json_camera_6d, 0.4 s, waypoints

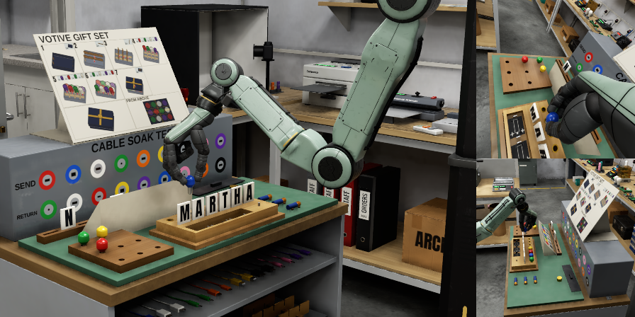R -117 43 1819, 13 98 13, -99 14 -4, 15, tips 19 37 148, 31 72 150, 8 72 150, -13 51 67. Base. Camera 627, 1 -97 -24
{"arm": {"position": [-0.117, 0.043, 1.819], "rotation": [0.059, 0.118, -0.991, -0.990, 0.138, -0.042], "gripper": 0.015, "thumb": [0.019, 0.037, 0.148], "index": [0.031, 0.072, 0.150], "middle": [0.008, 0.072, 0.150], "ring": [-0.013, 0.051, 0.067]}, "base": [0.000, 0.000, 0.000]}

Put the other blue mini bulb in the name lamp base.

{"arm": {"position": [-0.093, 0.062, 1.885], "rotation": [0.059, 0.132, -0.990, -0.990, 0.138, -0.040], "gripper": 0.001, "thumb": [0.020, 0.048, 0.145], "index": [0.030, 0.065, 0.148], "middle": [0.008, 0.068, 0.148], "ring": [-0.013, 0.051, 0.067]}, "base": [0.000, 0.000, 0.000]}
